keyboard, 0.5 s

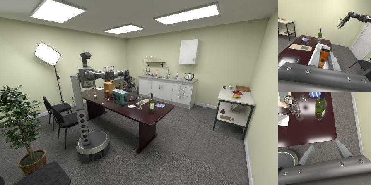R -67 438 1506, 43 89 15, 80 -30 -53, 70. L -595 384 2290, 74 22 -64, -65 1 -76, 27. Base. Camera 1634, 0 29 96, 100 1 0

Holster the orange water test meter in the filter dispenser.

R> d1 w1 L> d1 w1 x6 B 63 -1 -1.8
